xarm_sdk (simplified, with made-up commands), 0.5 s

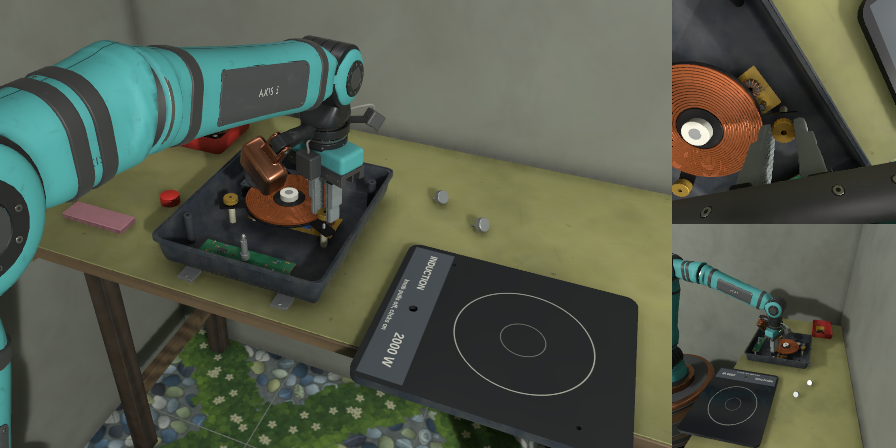R 737 212 71, 0 0 -100, 2 -100 0, 22. Base. Camera 175 -365 639, 57 56 -59, 71 -70 1
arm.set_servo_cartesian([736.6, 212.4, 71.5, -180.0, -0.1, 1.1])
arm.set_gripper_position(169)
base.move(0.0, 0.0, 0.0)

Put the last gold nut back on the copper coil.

arm.set_servo_cartesian([735.2, 213.6, 65.8, -179.9, 0.1, 1.7])
arm.set_gripper_position(0)
